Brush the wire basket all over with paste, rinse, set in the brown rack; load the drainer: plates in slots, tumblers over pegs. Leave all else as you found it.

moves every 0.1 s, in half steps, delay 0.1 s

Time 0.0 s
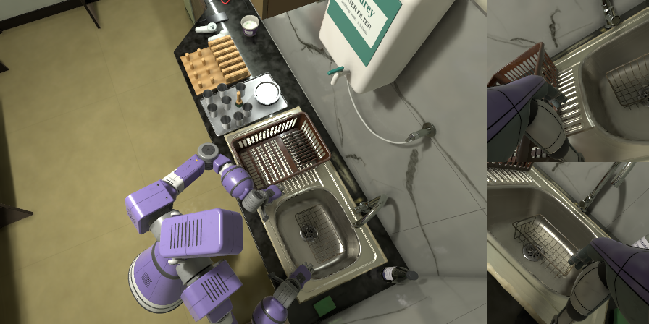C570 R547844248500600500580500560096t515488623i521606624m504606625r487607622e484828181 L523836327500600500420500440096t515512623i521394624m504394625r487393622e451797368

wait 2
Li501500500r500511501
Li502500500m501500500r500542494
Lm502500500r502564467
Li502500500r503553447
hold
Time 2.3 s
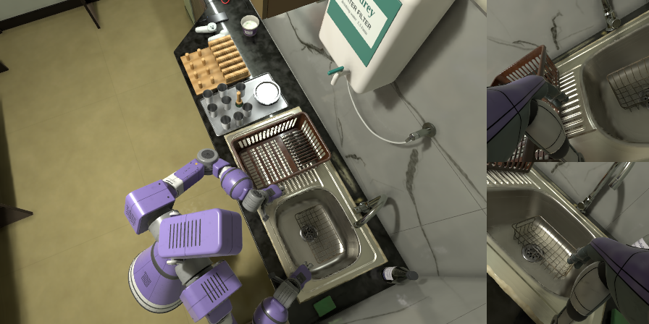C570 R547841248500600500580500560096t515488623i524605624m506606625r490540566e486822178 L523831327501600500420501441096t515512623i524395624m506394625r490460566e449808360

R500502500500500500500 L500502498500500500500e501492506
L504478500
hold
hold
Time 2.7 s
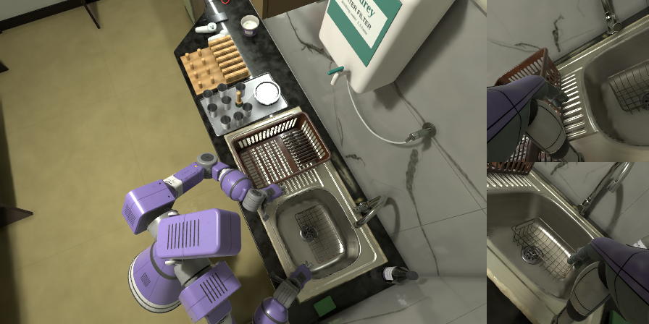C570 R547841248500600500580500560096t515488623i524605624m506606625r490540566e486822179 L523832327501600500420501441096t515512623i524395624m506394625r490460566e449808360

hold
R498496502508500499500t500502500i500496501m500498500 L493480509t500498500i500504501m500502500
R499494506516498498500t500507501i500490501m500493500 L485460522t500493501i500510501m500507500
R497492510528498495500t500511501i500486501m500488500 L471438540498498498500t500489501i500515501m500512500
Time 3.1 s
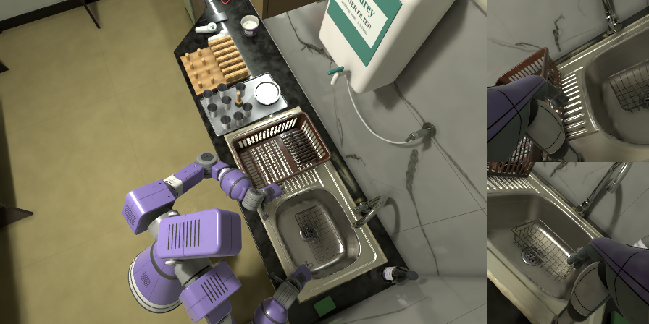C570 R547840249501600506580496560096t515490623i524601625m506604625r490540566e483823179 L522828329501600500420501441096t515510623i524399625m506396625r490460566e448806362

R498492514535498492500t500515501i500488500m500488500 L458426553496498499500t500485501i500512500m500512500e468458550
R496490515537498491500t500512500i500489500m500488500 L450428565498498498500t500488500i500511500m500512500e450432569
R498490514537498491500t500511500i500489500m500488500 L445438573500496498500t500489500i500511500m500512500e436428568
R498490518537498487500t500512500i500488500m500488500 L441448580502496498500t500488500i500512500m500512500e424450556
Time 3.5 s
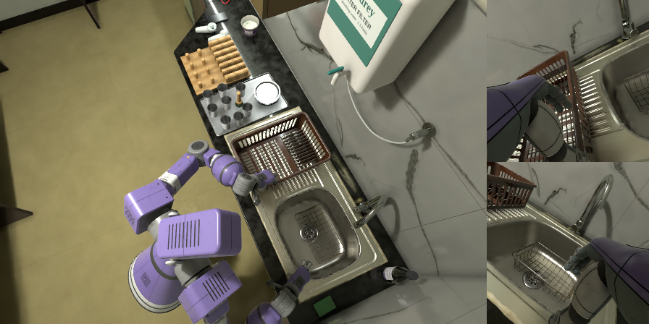C570 R547838253507594532578475557066t515506624i524585626m506589625r490540566e471829181 L512813343503600499421502439066t515494624i524415626m506411625r490460566e438794375

R496492521536498483500t500513500i500489500m500488500 L438456584t500487500i500511500m500512500e417468544
R497490523534498480500t500510500i500495500m500490500 L438464584504498500500t500488500i500505500m500512500e414476535
R499490524532498478500t500503500i500496500m500495500 L436468588506496499500t500492500i500505500m500505500e409476529
R501486526527500475500t500502500m500497500 L438474588506496501500t500498500i500504500m500505500e408476521
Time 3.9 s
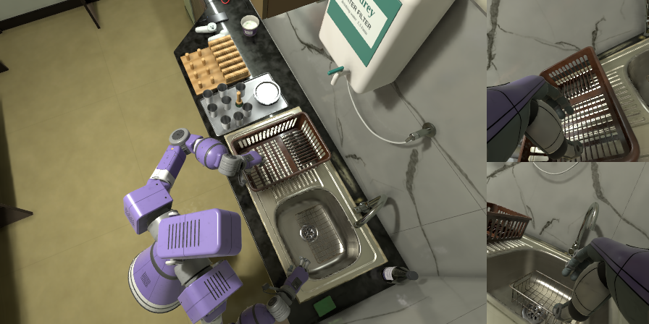C570 R547835259519581555571450549043t515518624i524576626m506576625r490540566e460834187 L498804362505600502422505437040t515480624i524425626m506425625r490460566e419788384

R503484528522502469500t500504499i500496499m500497499r500500499 L439478590506496501500t500498500
R506480532516504466500t500501500i500499500m500499500r500500499 L439482594508496503500t500495499i500503499m500505499r500500499
R510474533510504463500t500504500i500498500m500498500 L439486596508496503500t500499500i500501500m500501500r500500499
R520460534501504462500t500499500i500502500m500501500r500500501 L443486596510496503500t500495499i500503499m500503499
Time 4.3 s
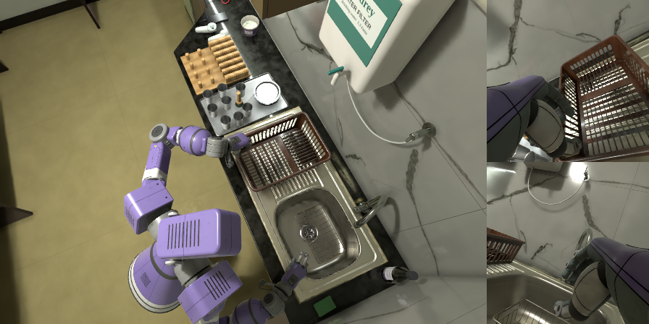C570 R549830265539567564557428540039t515520624i524573625m506574625r490540565e454837193 L485800382503600507424507436033t515477624i524429625m506429625r490460566e399783386

R528446533496504464500i500501500r500500501 L445488595513496504500t500501500i500499500m500499500r500500501
R540428531492504469500e555524542 L450488599513496506500i500499500r500500501
R548416528491500475500e582520540 L454488600515496508500
R551410522492496487500 L464488599518496512500
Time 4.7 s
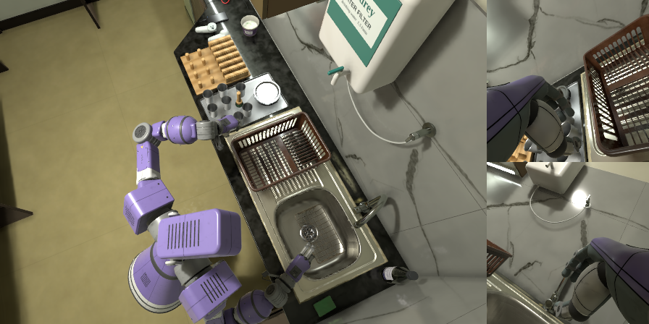C570 R557815272554559560540419543040t515519624i524574625m506575625r490540566e466841200 L474798403498599517425510434034t515477624i524429625m506428625r490460566e386779384

R552406516493494495500 L472486596518494514500
R543426509496494499500 L485488574516494512500
R529448507498494500500 L492490551513496510500
R512474503 L497494525
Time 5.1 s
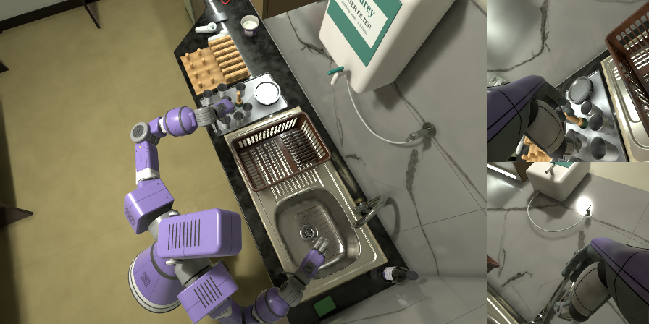C570 R567799275553560560536420548040t515519624i524574625m506575625r490540566e487837201 L470795421489595527427510433034t515478624i524428625m506428625r490460566e387778385

L499498506502500502500
R500500500
hold
hold
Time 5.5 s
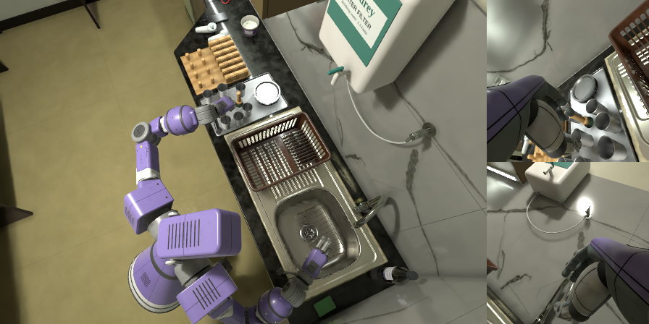C570 R567798275553560560536420548040t515519624i524574625m506575625r490540566e488837201 L470795421488595528426511433034t515478624i524428625m506428625r490460566e388778385

R500500500
B500501500
B501504498
B503508496
B505513494
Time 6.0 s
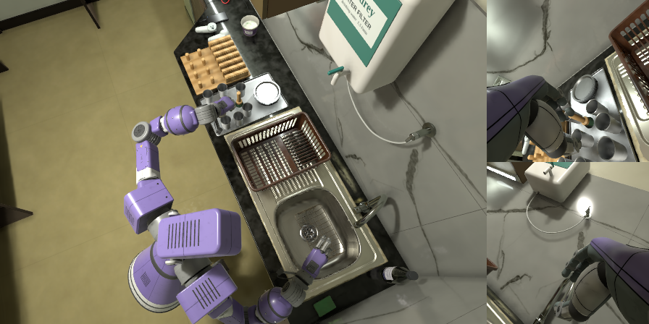C570 R567798275553560560536420548040t515519624i524574625m506575625r490540566e487837203 L470794422488595529426511434034t515478624i524428625m506428625r490460566e388778386

B507518492
B509521490
L500500502 B510525487
B511528486
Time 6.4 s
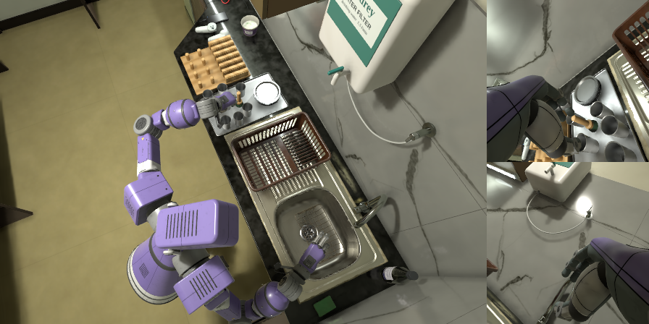C570 R565798280555560559538420547040t515519624i524574625m506575625r490540566e483837210 L472794430489595529424511436034t515478624i524428625m506428625r490460566e389778397

B512530485
B513533484
B514536483
B514536483
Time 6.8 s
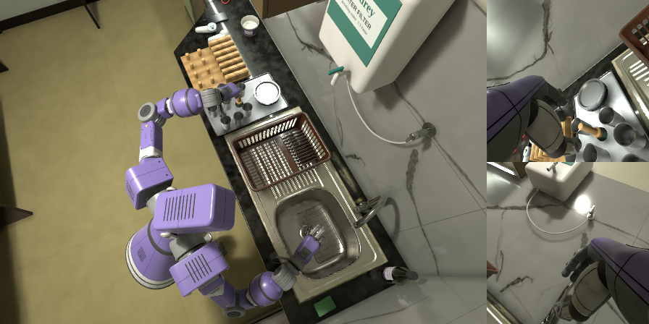C570 R561798288557560556540420545040t515519624i524574625m506575625r490540566e477837222 L477794442490595529421511439034t515478624i524428625m506428625r490460566e392778413

B515537482
B515538482
B515538482
B514536482
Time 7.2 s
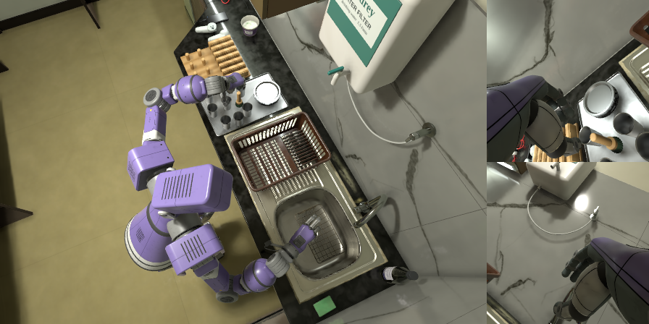C570 R558798298560560553542420543040t515519624i524574625m506575625r490540566e470837236 L482795457492595530418511444034t515478624i524428625m506428625r490460566e396778431

B514535482
B514534483
B513532484
B511529486
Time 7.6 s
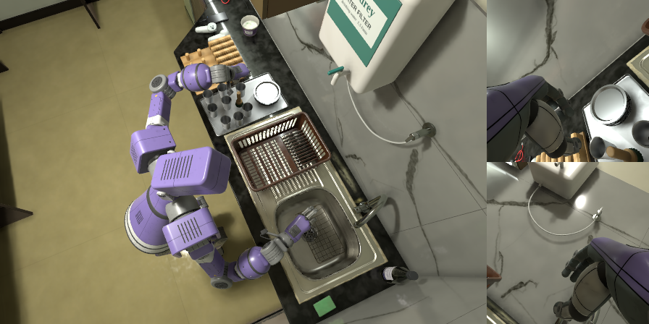C570 R556798306563560549544420541040t515519624i524574625m506575625r490540566e465837249 L488795469493595530415510448034t515478624i524428625m506428625r490460566e401778448

B510526488
B509522490
B507519491
B506515492
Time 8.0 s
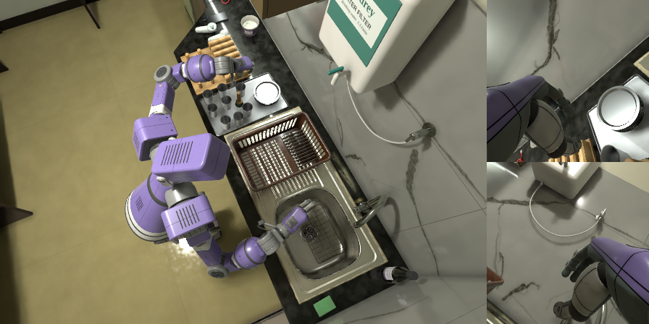C570 R555798312565560547546420539040t515519624i524574625m506575625r490540566e462837258 L492795477494595530413511451034t515478624i524428625m506428625r490460566e404778459

B504511494
B502506497
hold
hold
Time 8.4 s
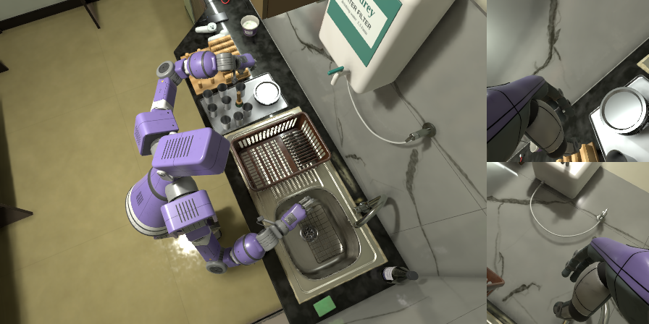C570 R554798314565560546546420538040t515519624i524574625m506575625r490540566e461837261 L494795479495595530413511452034t515478624i524428625m506428625r490460566e406778462

hold
hold
hold
L502500502496506502500t500503500i500497500m500498500
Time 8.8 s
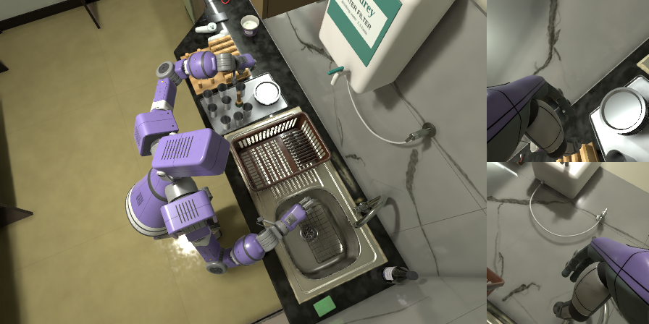C570 R554798314565560547546420538040t515519624i524574625m506575625r490540566e461837261 L494795479495595530413511452034t515478624i524428625m506428625r490460566e405778462

L506498501493514505500
L512496501487522506500
L516498502483530508500
L517502504483534508500
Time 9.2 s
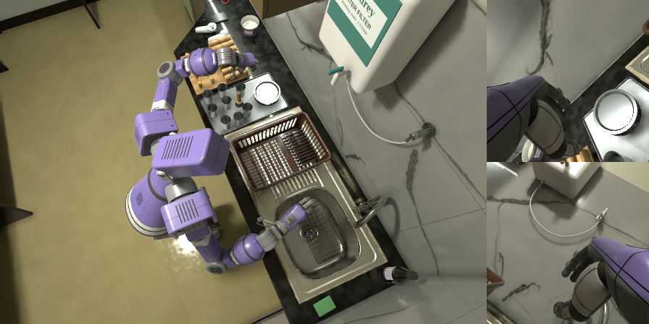C570 R554798314565560547546420538040t515519624i524574625m506575625r490540566e461837261 L496794479494597523406502466039t515480624i524426625m506426625r490460566e408778462

L513508506483534508500
L511514507483534506500
L509520505484534504500
L505530505484536502500
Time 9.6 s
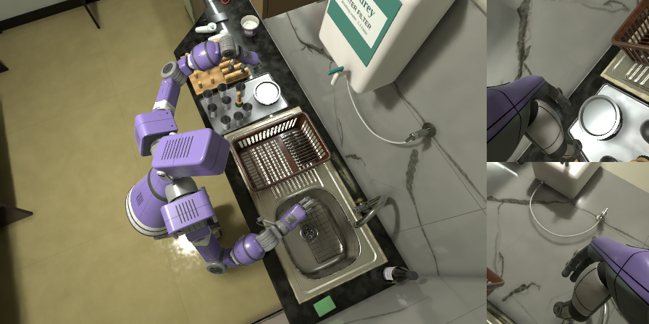C570 R554798314565560547546420538040t515519624i524574625m506575625r490540566e461837261 L498797480494599512401495491039t515480624i524426625m506426625r490460566e411779462

L500538504486536502500
L492546501488536499500
L483554496488536497500
L471560490490536497500
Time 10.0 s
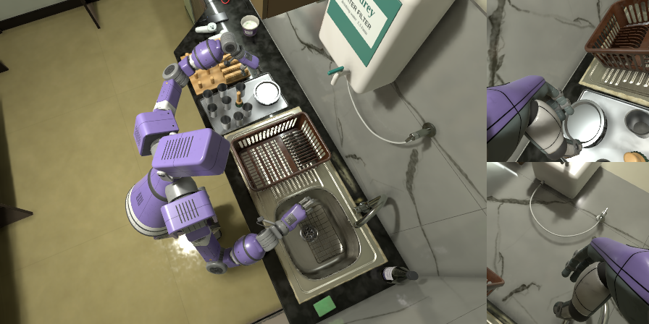C570 R554798314565560547546420538040t515519624i524574625m506575625r490540566e461837261 L497807479496600503402495518039t515480624i524426625m506426625r490460566e411782461

L460564483494538497500
L448566474496540497500
L444564469498536496500
L452548474498528496500
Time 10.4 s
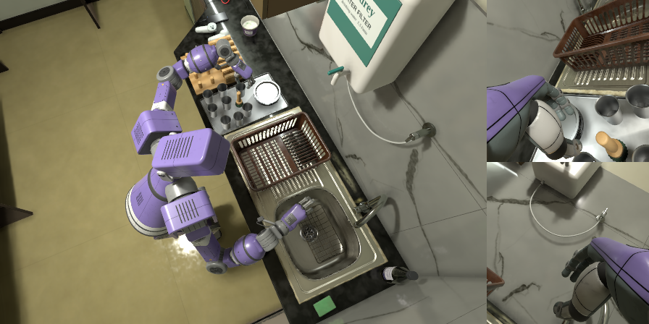C570 R554798314565560547546420538040t515519624i524574625m506575625r490540566e461837261 L487821474499600500411499545039t515480624i524426625m506426625r490460566e400785461

L467532480500518498500
L485514490500508500500
L496506497
hold
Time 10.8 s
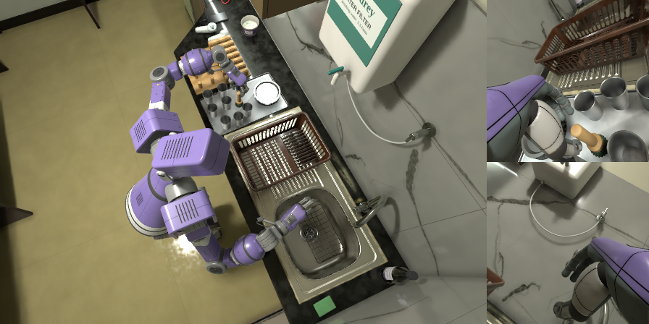C570 R554798314565560547546420538040t515519624i524574625m506575625r490540566e461837261 L482825472500600500415500552039t515480624i524426625m506426625r490460566e396785461

hold
L500512502t500496500i500504500m500503500
L500528502t500492500r500500499e500500500
L500552500t500499500i500501500m500501500
L500566502t500496500i500502500m500502500
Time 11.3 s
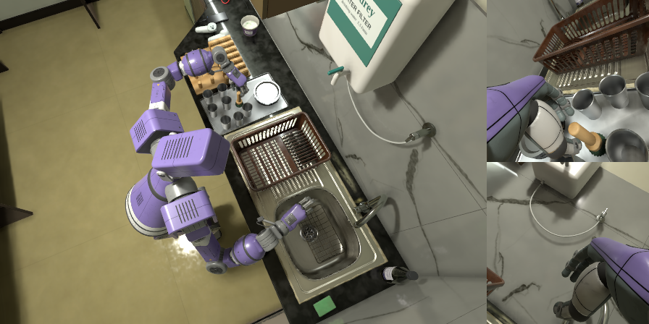C570 R554798314565560547546420538040t515519624i524574625m506575625r490540566e461837261 L483829472500600500415500552032t515476624i524429625m506429625r490460566e396785460

L500574500t501486497i499508499m500507498r500500498
L500566500t500498500i500501500m500501500r500500501
L500548500t500504501r500500501
L500528500
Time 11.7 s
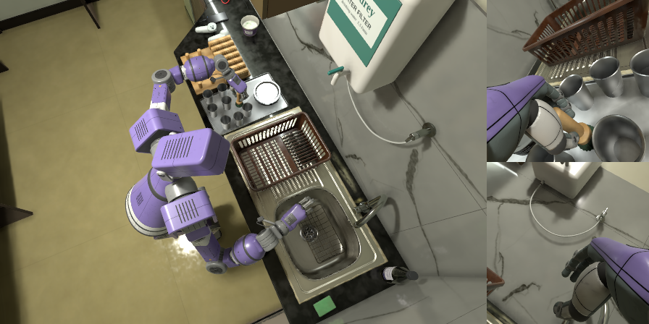C570 R554798314565560547546420538040t515519624i524574625m506575625r490540566e461837261 L482844472500600500415500552022t515469623i523432625m506432624r490460565e396790459

L500512500
hold
hold
hold
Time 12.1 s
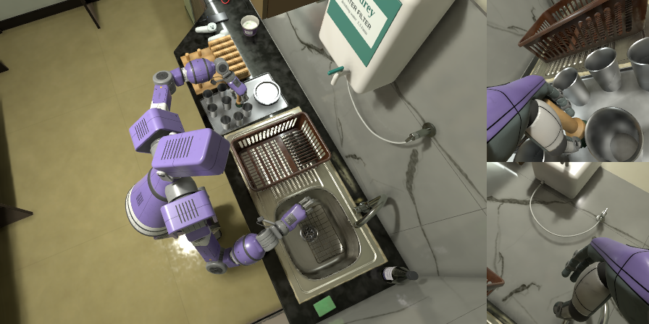C570 R554798314565560547546420538040t515519624i524574625m506575625r490540566e461837261 L482846472500600500415500552032t515477625i524429625m506430625r490460566e396791459

Lt500494500i500505501m500504501
Li500510501m500510501
Lt500494500i500511500m500511500
Lt500495499m500506499
Lt500495499
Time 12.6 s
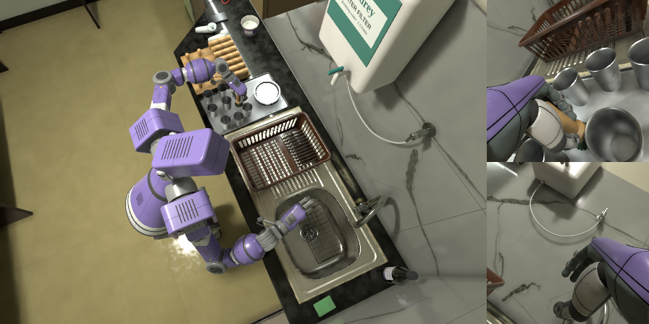C570 R554798314565560547546420538040t515519624i524574625m506575625r490540566e461837261 L483846472500600500415500552017t515471625i524439626m506439626r490460566e396791459

Lt501489497i499506498m500504498r500500499
Lt502480493i498511496m500510496r500500497
Lt503473489i497515494m500514494
Lt503475490m500513494r500500497
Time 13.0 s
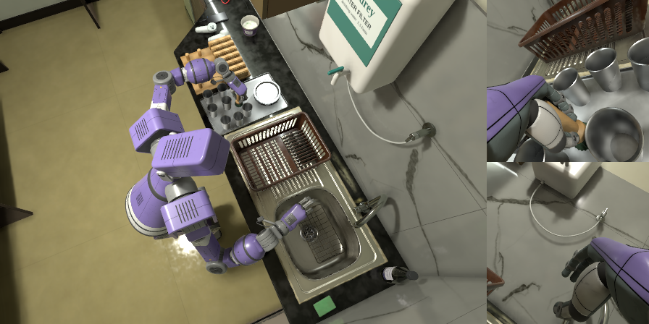C570 R554798314565560547546420538040t515519624i524574625m506575625r490540566e461837261 L483846472500600500415500552014t515468624i524440626m506439625r490460564e396791459

Lr500500497
L500500500t502477492m499512495
L500498500t502478492i498514495r500500497
L500480500t502479493i498513496m499511496r500500497
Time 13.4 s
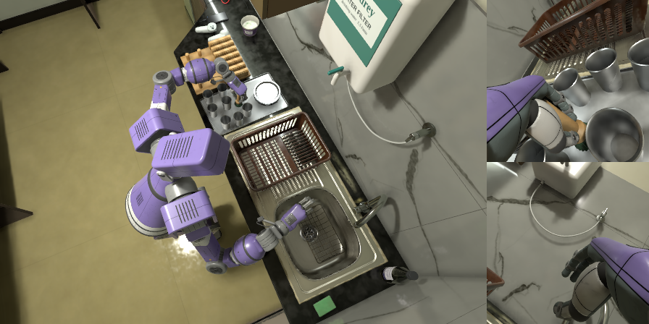C570 R554798314565560547546420538040t515519624i524574625m506575625r490540566e461837261 L483846472500600500415500552014t515469624i524440626m506440625r490460561e396791459

L500454500t502481493i498512496m499510496
L500430500t502482494i497511496m499509496r500499497
L500418500t502484495i497510497m499508497
L502414502500498500500t502486496i498509497m500507497
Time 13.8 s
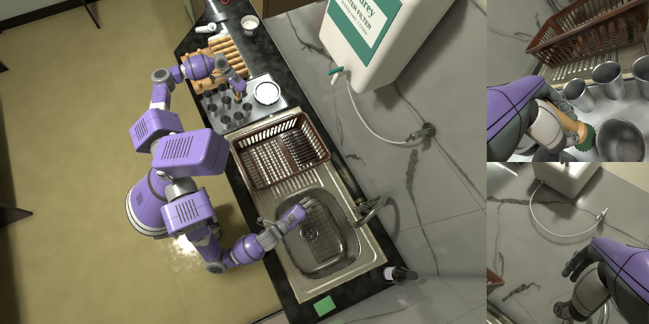C570 R554798314565560547546420538040t515519624i524574625m506575625r490540566e461837261 L483832472500600500415500552013t515469624i524440626m506440625r490459557e396786460

L506426503500492500500r500499499
L513440510504482500500t501487496m500506498
L520454516506472499500i498508497r500498499
L523470519506466499500
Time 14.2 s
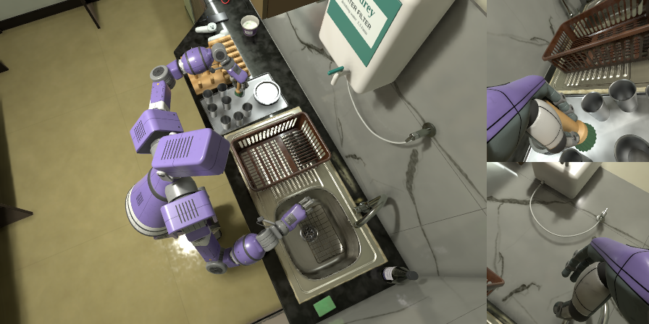C570 R554798314565560547546420538040t515519624i524574625m506575625r490540566e461837261 L485819474500600503409499541014t515469624i525440626m506440625r490458556e397783461

L523478523506464499500
L522482528508462497500i498509497m500506497
L520486530507462495500t502486496
L518492532505462493500t502485496e494490501
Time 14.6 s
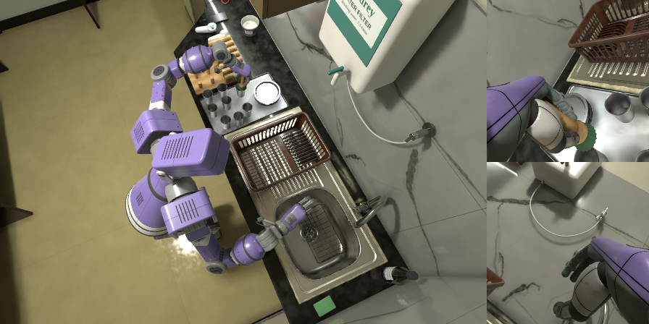C570 R554798314565560547546420538040t515519624i524574625m506575625r490540566e461837261 L490815480500600507401499514014t515469624i524440626m506440625r490456556e398782461

L516494532505462493500m500507497
L514496535505464491500t501484495i498510497
L512498535505464491500t501485495
L510500535503462494500
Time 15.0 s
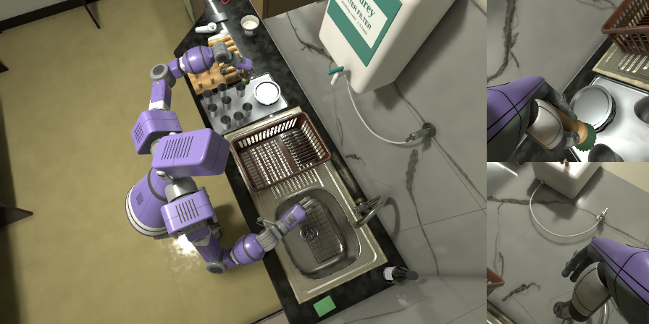C570 R554798314565560547546420538040t515519624i524574625m506575625r490540566e461837261 L493814487503599511401505486014t515469624i524440626m506440625r490456556e397781461

L510500535503462492500
L510500535503464492500t502486496i498509497m500506497
L506500535501464494500
L506500534499462494500
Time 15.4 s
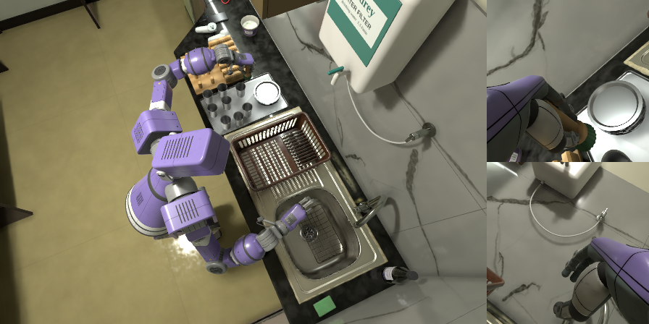C570 R554798314565560547546420538040t515519624i524574625m506575625r490540566e461837261 L495814495505599513409510460014t515469624i524440626m506440625r490456556e400783461

L506498534499462494500
L506496534499464494500
L504494532497464494500
L504492532497462494500
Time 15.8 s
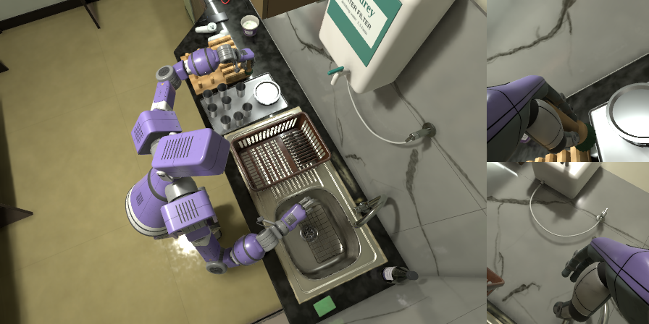C570 R554798314565560546546420538040t515519624i524574625m506575625r490540566e461837261 L497814502506599513424513436014t516469624i524440626m506440625r490456556e404785461

L504490530497462494500
L501488526495464495500
L501484526494464497500
L501486522494468497500
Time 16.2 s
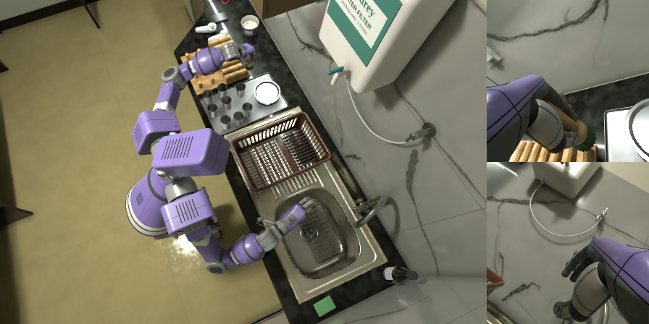C570 R554798314565560546546420538040t515519624i524574625m506575625r490540566e461837261 L497811508506599511446512417014t516469624i524440626m506440625r490456556e411786461

L500490514496478499500
L499494508498486500500
hold
hold
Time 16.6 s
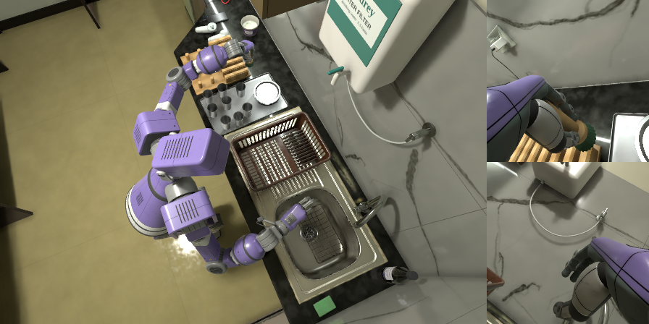C570 R554798314565560547546420538040t515519624i524574625m506575625r490540566e461837261 L497810510505599509456511411014t516469624i524440626m506440625r490456556e415786460

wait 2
B500503500
B501507500
B501510500
B502514500
